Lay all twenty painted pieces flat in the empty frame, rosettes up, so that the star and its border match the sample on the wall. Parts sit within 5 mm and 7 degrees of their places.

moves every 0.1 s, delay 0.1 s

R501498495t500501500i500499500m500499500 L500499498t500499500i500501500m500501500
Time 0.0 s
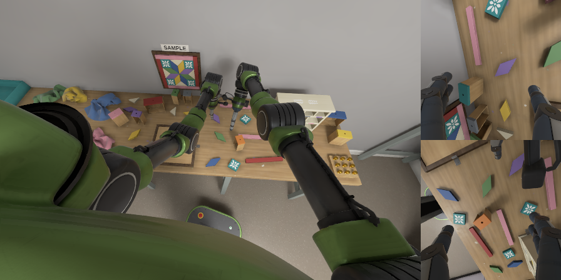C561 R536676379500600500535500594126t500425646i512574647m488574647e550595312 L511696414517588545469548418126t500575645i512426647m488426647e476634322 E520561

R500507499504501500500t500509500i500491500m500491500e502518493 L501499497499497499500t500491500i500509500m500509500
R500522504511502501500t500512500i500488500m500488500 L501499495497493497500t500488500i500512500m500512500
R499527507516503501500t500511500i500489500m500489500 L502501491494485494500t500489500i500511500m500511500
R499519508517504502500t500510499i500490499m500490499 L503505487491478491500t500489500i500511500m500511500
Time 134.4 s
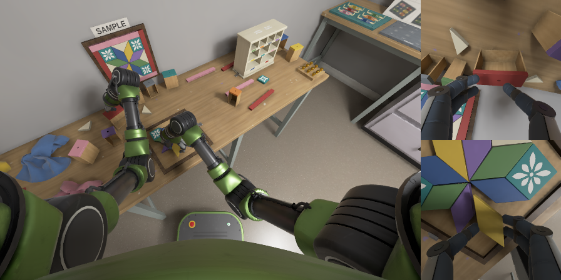C560 R460678339500600500599500483037t500473645i512526647m488527646e531650274 L388653385465587536427499432040t500529646i512472646m488472647e436640299 E500560

L441499486465524480500
L443500483473530481500
L447502481484538486500
L451503479492545491500
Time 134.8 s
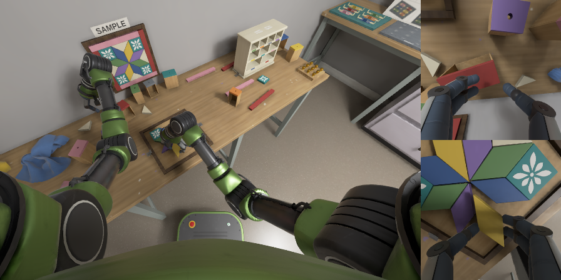C560 R460678339500600500599500483037t500473645i512526647m488527646e532650273 L370654381489599501410491457040t500529646i512472646m488472647e422626310 E500560

L453506478498549495500
L454508477500551497500
L456512476501550497500
L459517477502546498500
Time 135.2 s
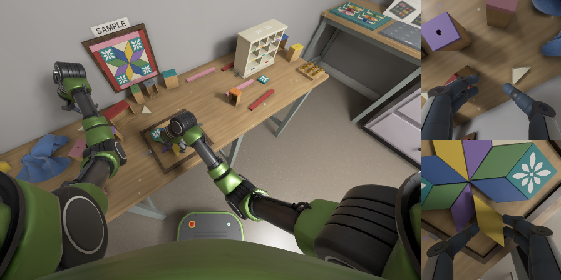C560 R460678339500600500599500483037t500473645i512526647m488527646e532650274 L354656374498600497400498508040t500529646i512472646m488472647e413629304 E500560

L467525480502538498500
L476532484502528499500
L487532489501517499500
L494526494501509500500
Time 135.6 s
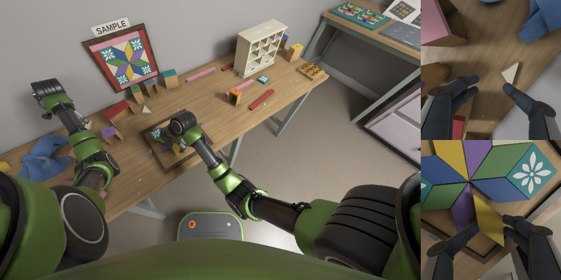C560 R460678339500600500599500483037t500473645i512526647m488527646e532650274 L343662369500600499413501549040t500529646i512472646m488472647e408634295 E500560

L499517497
hold
L501503499
hold
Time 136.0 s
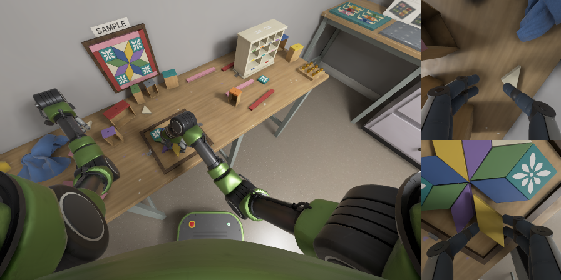C560 R461678339500600500599500483037t500473645i512526647m488527646e532650274 L340671367500600499419501559040t500529646i512472646m488472647e408636292 E500560

hold
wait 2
R501501499
R502503498501500500500
R502505498
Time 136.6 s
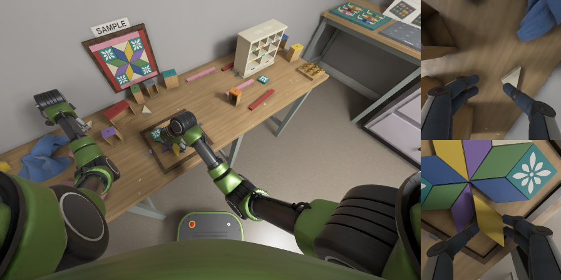C560 R460678339500600500599500483037t500473645i512526647m488527646e532650274 L340672367500600500419500559040t500529646i512472646m488472647e408636292 E500560

R502505498
R501506499
R501507499
R501507499
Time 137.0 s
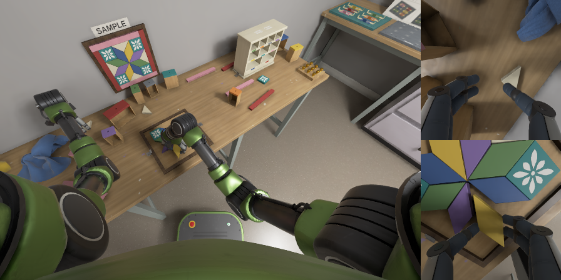C560 R461680339500600501599500483037t500473645i512526647m488527646e533651273 L340672367500600500419500559040t500529646i512472646m488472647e408636292 E500560

R501507499
R501506499
R501505499
hold
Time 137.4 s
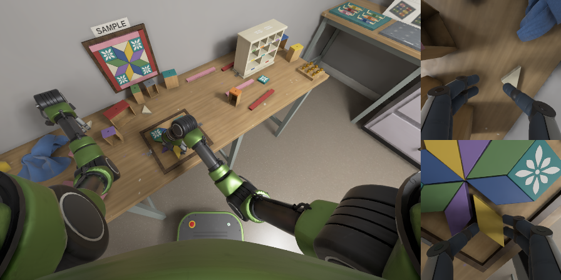C560 R461683339500600501599500483037t500473645i512526647m488527646e533651272 L340672367500600500419500559040t500529646i512472646m488472647e408636292 E500560

hold
hold
Rt500507498i500493498m500494498
Rt500503499i500497499m500497499
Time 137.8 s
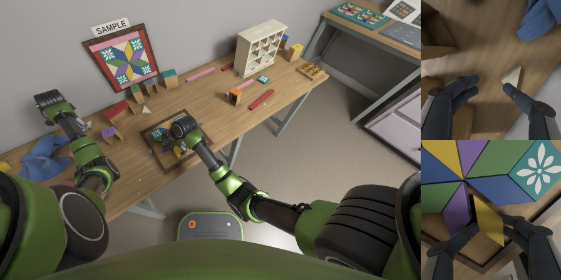C560 R461684339500600501599500483037t500473645i512526647m488527646e533651272 L340672367500600500419500559040t500529646i512472646m488472647e408636292 E500560

Rt500499500i500501500m500501500
Rt500498500i500502500m500502500
Rt500497500i500503500m500503500
Rt500496500i500504500m500504500
hold
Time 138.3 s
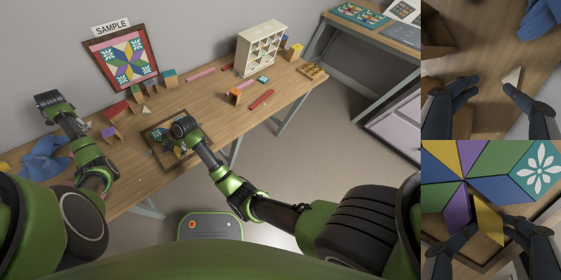C560 R461684339500600501599500483042t500470645i512528647m488529646e533651272 L340672367500600500419500559040t500529646i512472646m488472647e408636292 E500560

Ri500503500m500503500
hold
R501498498500499500500
R500498497500497500500t500499500
R500498494500494500500
R500498491500491500500
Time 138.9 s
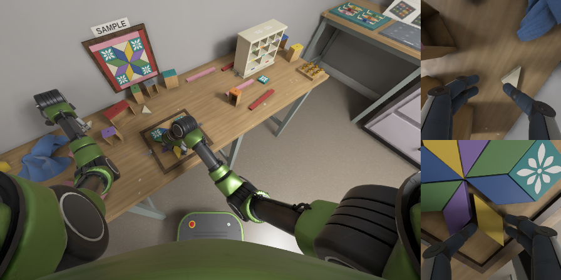C560 R461683338500600501599500485048t500467645i512532646m488532646e533651272 L340672367500600500419500559040t500529646i512472646m488472647e408636292 E500560

R500498490500490500500
R500498490500490500500
R500499493500492500500
hold
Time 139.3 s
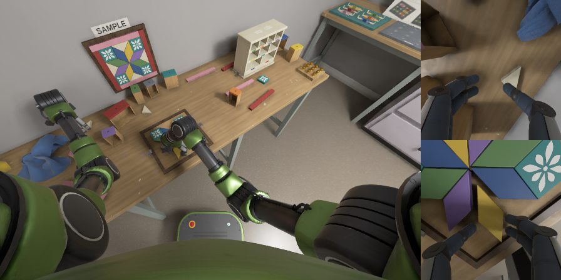C560 R460683336500600501600500496049t500466645i512532646m488532646e533651272 L340672367500600500419500559040t500529646i512472646m488472647e408636292 E500560

hold
R501499499
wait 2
R502499499t500505500i500495500m500496500
R503500499
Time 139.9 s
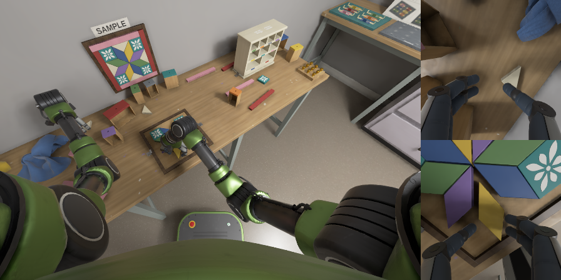C560 R460683335500600501600500499049t500466645i512532646m488532646e533651272 L340672367500600500419500559040t500529646i512472646m488472647e408636292 E500560

R504500498m500496500
R505501498t500505500i500495500m500496500
Rm500496500
R504500499t500502500i500498500m500499500
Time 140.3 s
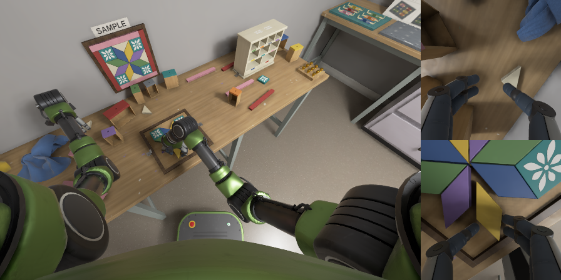C560 R461683335500600501600500499038t500472645i512526646m488528646e534651272 L340672367500600500419500559040t500529646i512472646m488472647e408636292 E500560

R503500500t500505499i500496499m500496500
R502500501t500501500i500499500m500500501
R500499503t500504499i500497499m500497499
R499499505t500499501i500501501m500500501
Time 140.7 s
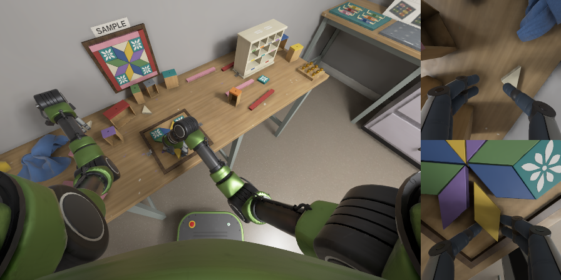C560 R462684335500600501600500499032t500476645i512524646m488525646e534652271 L340672367500600500419500559040t500529646i512472646m488472647e408636292 E500560

R499499507m500499500
R499499508
R499499509t500499500
R499499509
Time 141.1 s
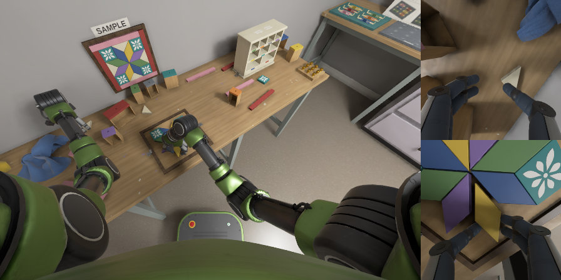C560 R461684338500600501600500499033t500475646i512525647m488525647e533651273 L340672367500600500419500559040t500529646i512472646m488472647e408636292 E500560

R499499508
R499499506
hold
hold
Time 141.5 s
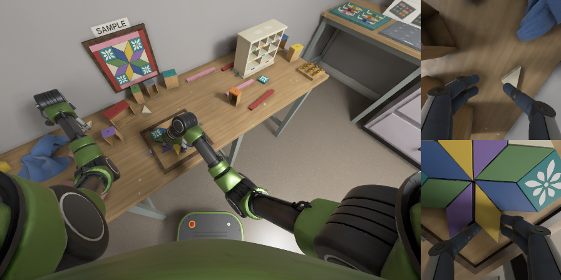C560 R461683340500600501600500499033t500474645i512525647m488525647e532650275 L340672367500600500419500559040t500529646i512472646m488472647e408636292 E500560

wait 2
Rt500495500i500505500m500505500 L498497502t500502500i500498500m500498500
R501499498 L494496507
R502498497t500495500m500505500 L487499515
R502496496 L482505521
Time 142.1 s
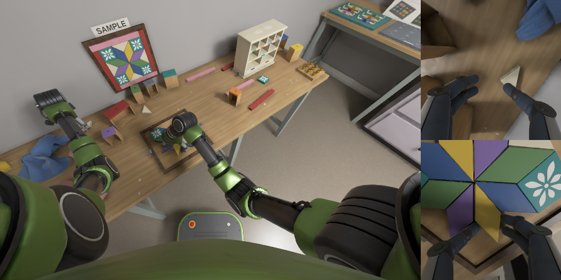C560 R460683341500600501600500499039t500471645i512528647m488527647e532649275 L339671368500600500419500559043t500531646i512471646m488471647e407635293 E500560

R502492495 L481512523
R502487495 L482516521
R501482495 L488516515
R504479497500499500500 L493514509
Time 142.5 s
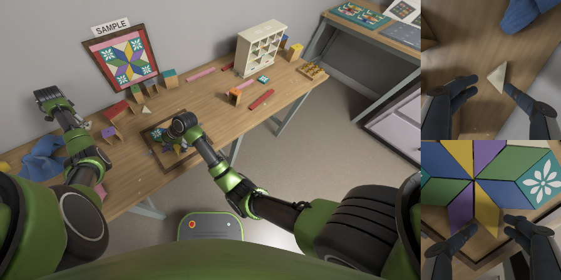C560 R461682340500600501600500499044t500469645i512530647m488530647e532650275 L334674374500600499419501559044t500531646i512470646m488470647e402627298 E500560

R514480502501493500500 L497509503
R529483507501486499500
R545486513501477499500 L501501499
R558487517501471499500
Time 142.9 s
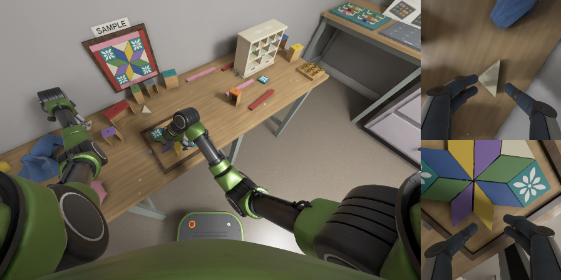C560 R463676339500600501600500502044t500469645i512530647m488530647e533649276 L331679377500600499419501559044t500531646i512470646m488470647e401624301 E500560

R569487521505470502500
R576486523510472505500 L501499499
R580487522518477509500
R582487521524483511500
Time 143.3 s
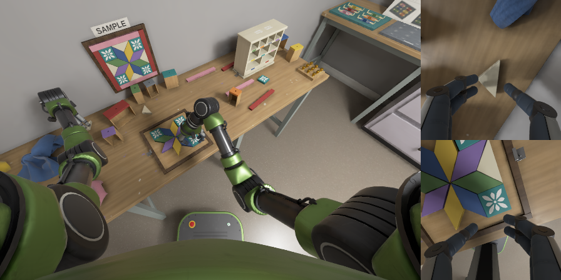C560 R485671346497600506593500536044t500469645i512530647m488530647e540650279 L331679377500600500419500559044t500531646i512470646m488470647e401624300 E500560

R581488520530487509500
R580488520534488504500
R575489520536487495500
R571490519537485487500
